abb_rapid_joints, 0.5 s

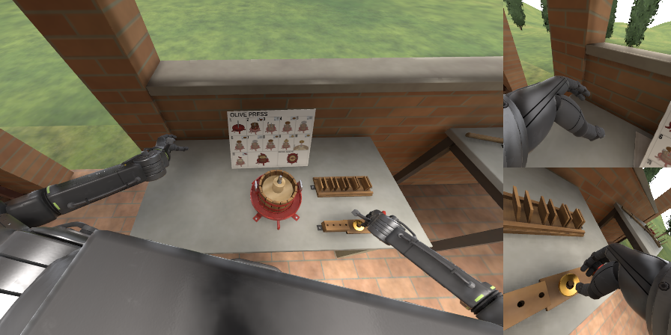R joints 4 61 -45 101 7 -59 96, 406 -400 83, 0 0 -100, 77 -64 0, 20, tips 13 23 104, 20 56 105, 5 55 105, -8 33 55, -18 33 49. L joints -6 72 -23 121 -5 -55 146, 496 381 282, 69 -29 -66, -44 -90 -7, 63, tips 13 -2 104, 20 -76 105, 6 -77 105, -8 -34 56, -18 -33 50. Torso joints 876. Base. Camera 122 15 774, 54 11 -83, 20 -98 0
T_ROB_R: MoveAbsJ [4.2,61.1,-44.6,100.6,6.9,-58.7,95.5], vmax, fine, tool0;
T_ROB_R: g_MoveTo 20.5;
T_ROB_R: Set_thumb [13.0,22.6,103.9];
T_ROB_R: Set_index [19.8,56.1,105.3];
T_ROB_R: Set_middle [5.0,55.2,105.1];
T_ROB_R: Set_ring [-8.0,33.3,55.1];
T_ROB_R: Set_little [-17.6,32.9,49.4];
T_ROB_L: MoveAbsJ [-6.0,71.7,-22.8,120.6,-5.4,-55.4,146.2], vmax, fine, tool0;
T_ROB_L: g_MoveTo 62.6;
T_ROB_L: Set_thumb [12.6,-1.5,104.4];
T_ROB_L: Set_index [20.3,-76.5,105.3];
T_ROB_L: Set_middle [5.5,-76.9,105.4];
T_ROB_L: Set_ring [-8.1,-33.9,55.6];
T_ROB_L: Set_little [-17.8,-32.8,49.7];
Set_torso [876.0];
Set_base [0.0,0.0,0.0];

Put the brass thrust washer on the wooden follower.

T_ROB_R: MoveAbsJ [4.2,61.1,-44.6,100.6,7.0,-58.7,95.5], vmax, fine, tool0;
T_ROB_R: g_MoveTo 4.9;
T_ROB_R: Set_thumb [12.8,28.9,104.6];
T_ROB_R: Set_index [19.8,46.6,105.4];
T_ROB_R: Set_middle [5.0,45.9,105.2];
T_ROB_R: Set_ring [-8.1,33.4,55.7];
T_ROB_R: Set_little [-17.5,32.9,49.8];
T_ROB_L: g_MoveTo 62.4;
T_ROB_L: Set_thumb [12.7,-1.6,104.4];
T_ROB_L: Set_middle [5.5,-76.8,105.4];
T_ROB_L: Set_ring [-8.1,-33.8,55.1];
T_ROB_L: Set_little [-17.6,-32.8,49.8];
Set_base [0.1,-0.1,0.0];
